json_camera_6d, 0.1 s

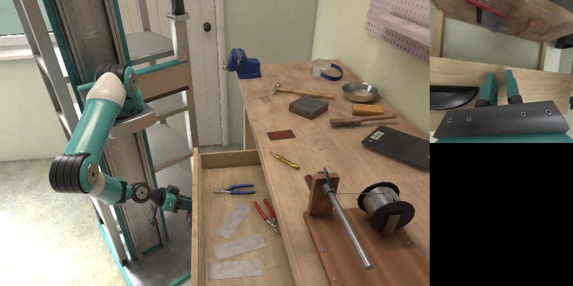R -97 219 1095, 83 28 48, -42 -24 88, 18. Camera 804, -6 -83 -56
{"arm": {"position": [-0.097, 0.219, 1.095], "rotation": [-0.363, 0.928, 0.079, -0.420, -0.239, 0.875], "gripper": 0.018}}

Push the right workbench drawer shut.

{"arm": {"position": [-0.035, 0.216, 1.095], "rotation": [-0.343, 0.936, 0.083, -0.422, -0.233, 0.876], "gripper": 0.019}}
